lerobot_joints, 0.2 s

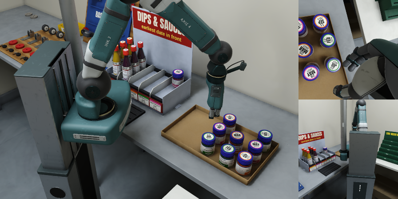R joints -12 17 118 49 103, 467 114 240, -3 59 -81, -6 -81 -59, 42, tips 15 18 125, 24 75 125, 7 76 126. Torso joints 742. Base. Camera 390 -868 963, -14 80 -58, 99 15 -3
{"j1.pos": -11.6, "j2.pos": 17.1, "j3.pos": 117.6, "j4.pos": 48.8, "j5.pos": 103.3, "grip.pos": 44, "thumb_x.pos": 15.0, "thumb_y.pos": 18.3, "thumb_z.pos": 124.6, "index_x.pos": 23.8, "index_y.pos": 75.4, "index_z.pos": 125.1, "middle_x.pos": 6.6, "middle_y.pos": 76.1, "middle_z.pos": 125.6, "t1.pos": 741.8, "forward.pos": 0.0, "left.pos": 0.0, "turn_left.pos": 0.0}

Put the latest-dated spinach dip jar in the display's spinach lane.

{"j1.pos": -6.8, "j2.pos": 23.9, "j3.pos": 111.9, "j4.pos": 49.3, "j5.pos": 114.6, "grip.pos": 44, "thumb_x.pos": 15.1, "thumb_y.pos": 18.3, "thumb_z.pos": 124.7, "index_x.pos": 23.8, "index_y.pos": 75.5, "index_z.pos": 124.9, "middle_x.pos": 6.6, "middle_y.pos": 76.0, "middle_z.pos": 125.7, "t1.pos": 741.8, "forward.pos": 0.0, "left.pos": 0.0, "turn_left.pos": 0.0}
